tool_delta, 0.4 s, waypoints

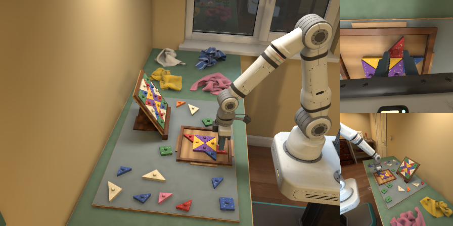R 230 867 989, 0 100 1, -5 1 -100, 26. Base. Camera 925, 1 58 81, 100 -2 0

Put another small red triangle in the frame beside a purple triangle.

R473553473499500499500 B500500500
